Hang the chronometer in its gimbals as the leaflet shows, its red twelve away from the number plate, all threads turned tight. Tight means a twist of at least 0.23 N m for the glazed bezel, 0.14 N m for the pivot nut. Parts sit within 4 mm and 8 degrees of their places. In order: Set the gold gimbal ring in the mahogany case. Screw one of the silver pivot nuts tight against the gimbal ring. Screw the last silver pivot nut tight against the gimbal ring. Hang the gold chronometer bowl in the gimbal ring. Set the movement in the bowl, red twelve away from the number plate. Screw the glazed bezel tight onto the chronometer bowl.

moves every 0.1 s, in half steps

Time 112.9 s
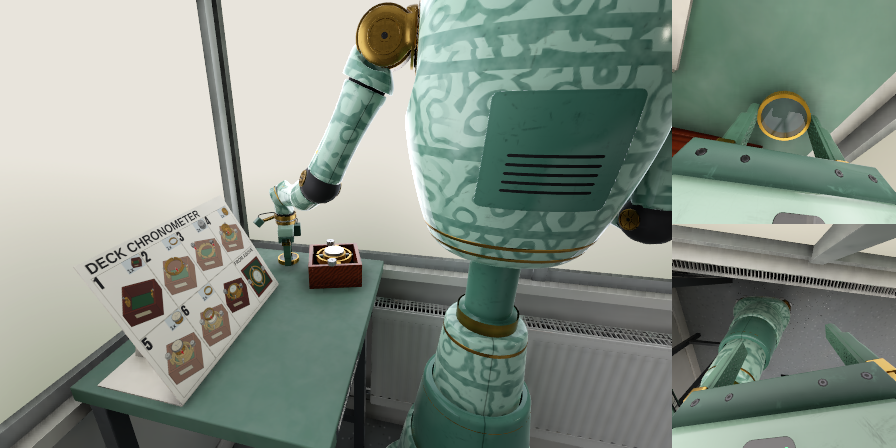C521 R634595461500600500600500509110e639558391 L457626498500600501490499599067e488550435

L519398490500492500500e511510463
L540390481498490500500e526516459
L564404464498488500500
L585432452498488500500
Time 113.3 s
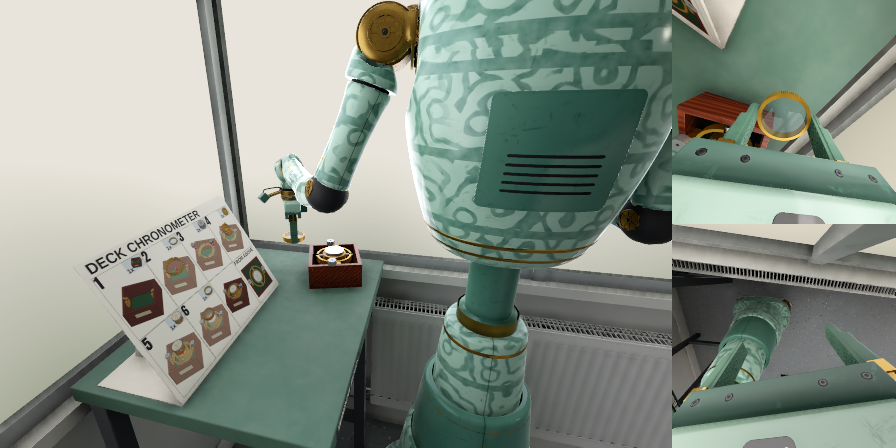C521 R634595461500600500600500509110e639558391 L465605493499600502483498598067e493553425

L602464442496490499500
L607488441496490499500
L602500444498490500500
L583508454498490500500e573502452
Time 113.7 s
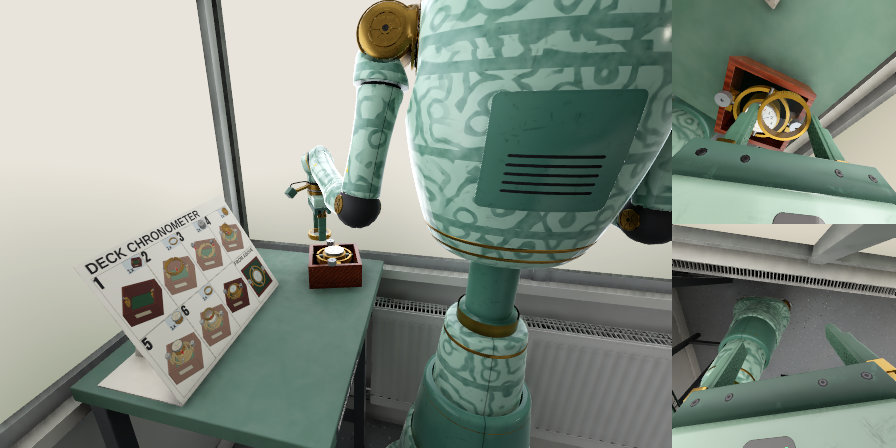C521 R634595461500600500600500509110e639558391 L486601481499600501475499597067e510556412

L557516466e549498466
L533518481499496498500
L512518493
L502514499
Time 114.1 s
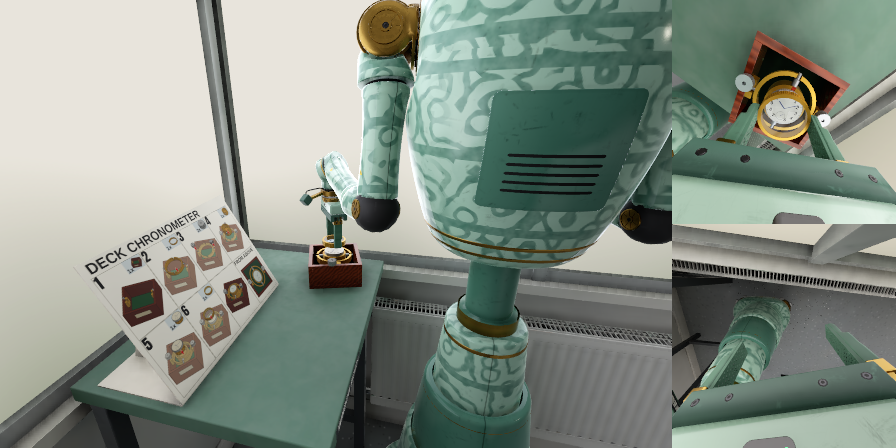C521 R634595461500600500600500509110e639558391 L494604476500600500472500596067e516556407

L500510500
hold
L500502500
hold
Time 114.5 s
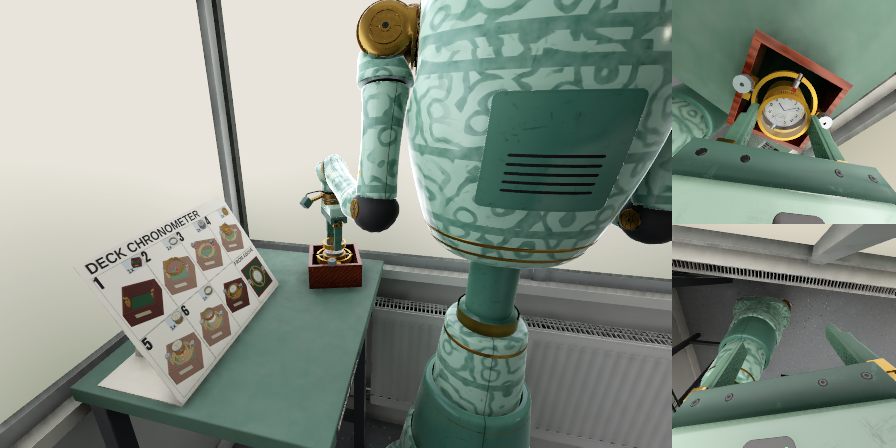C521 R634595461500600500600500509110e639558391 L495606476500600500472500596067e516556407

hold
hold
L500506498502500500500
L500514500504500501500
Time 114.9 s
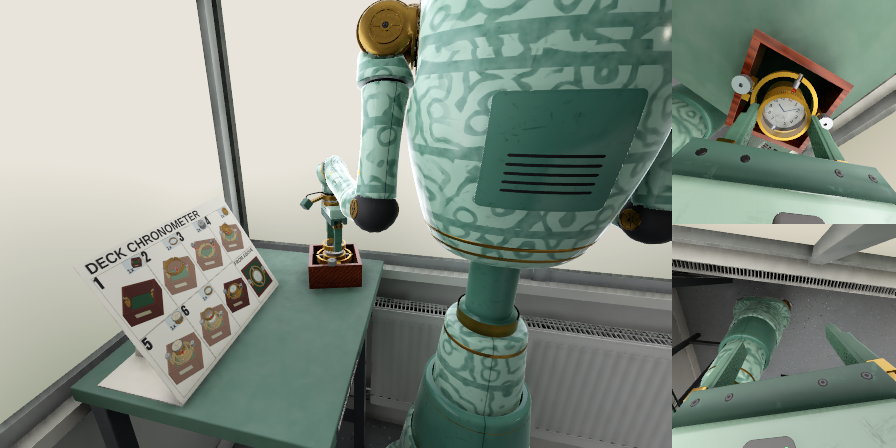C521 R634595461500600500600500509110e639558391 L495607476500600501472499596067e515556406

L500512500
L500506500
hold
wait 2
L500500498
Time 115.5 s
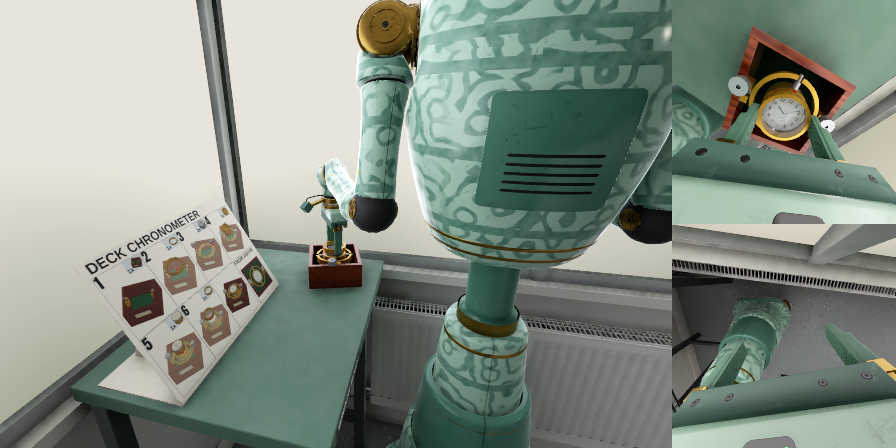C521 R634595461500600500600500509110e639558391 L495609476500600501472499596067e515556405

hold
L500504500
L500506500
L500506500
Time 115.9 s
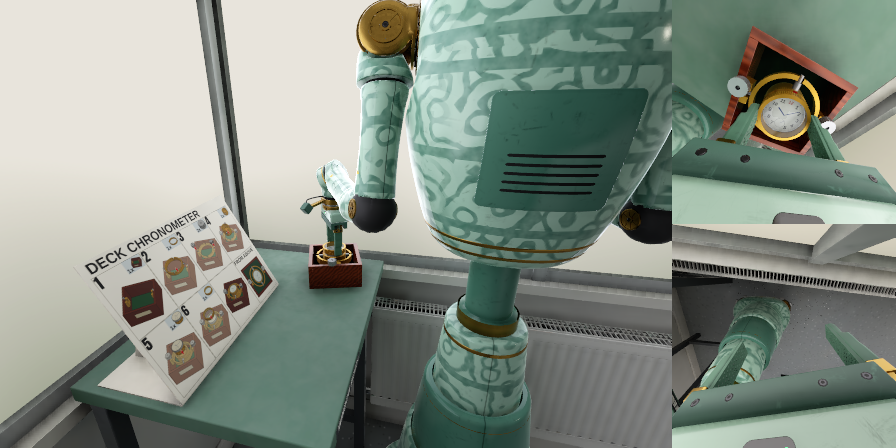C521 R634595461500600500600500509110e639558391 L495610476500600502472498596067e514556405

L500506500
L500506500
L500504500
hold
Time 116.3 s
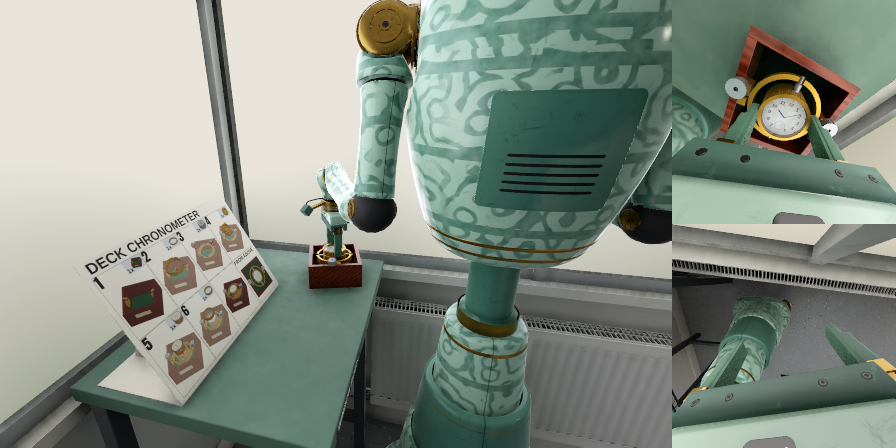C521 R634595461500600500600500509110e639558391 L495611476500600501472499596067e514555405

hold
L500500500500548500500
L500500500500594500500
L500500500500612500500e407478486
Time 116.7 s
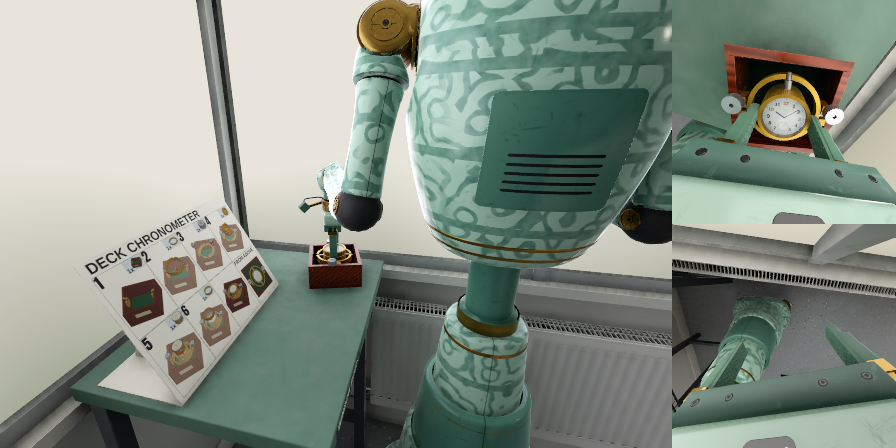C521 R634595461500600500600500509110e639558391 L495611476500600502516498599067e507554404

L500500500500612500500
L500500500500614500500
L500500502500614500500
L500500502500612500500
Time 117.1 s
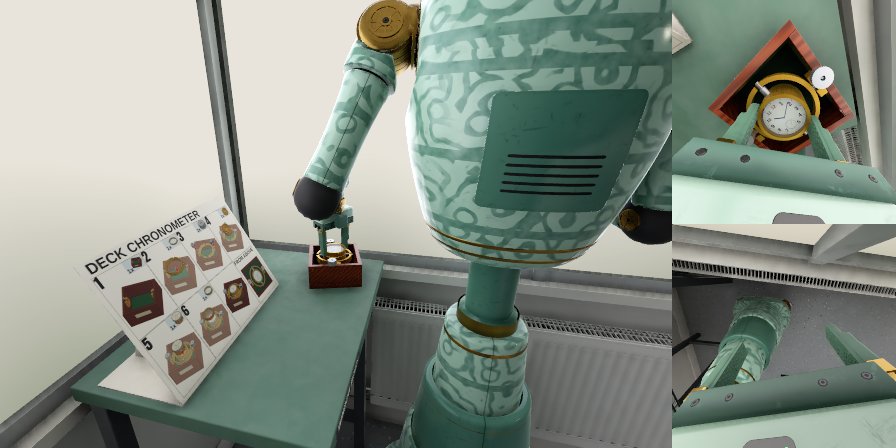C521 R634595461500600500600500509110e639558391 L495611476500600501584499554067e488548403

L500500502500610500500
L500500502500612502500
L500500502500612502500
L500500502500614500500e449466525
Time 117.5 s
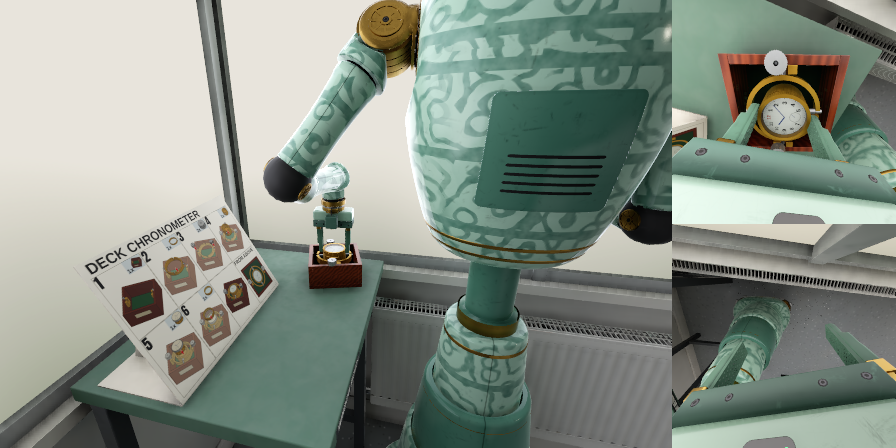C521 R634595461500600500600500509110e639558391 L495611476500600501596500473067e474540408

L500498502500612500500
L500498502500614500500
L500498502500614500500e462466530
L500498502500612500500
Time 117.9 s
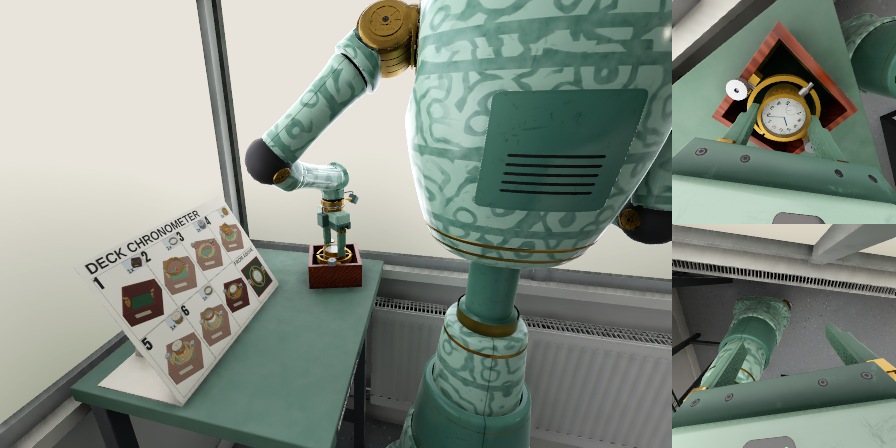C521 R634595461500600500600500509110e639558391 L495611476500600500544500410067e464532414

L500498502502610500500
L500498502502614500500e472470532
L500498502500612502500
L500498500500612502500
